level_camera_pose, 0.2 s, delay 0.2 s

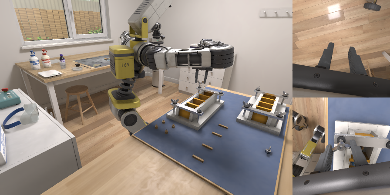R 327 326 933, 0 100 0, 92 0 -39, 38. L 86 252 1449, 0 100 0, -93 0 -37, 32. Base. Camera 452, 0 42 91, 100 -1 0
R582581483500600500592500461038 L522563612500600500407500463032 B500500500

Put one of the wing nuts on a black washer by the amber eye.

R582584483500600500592500461028
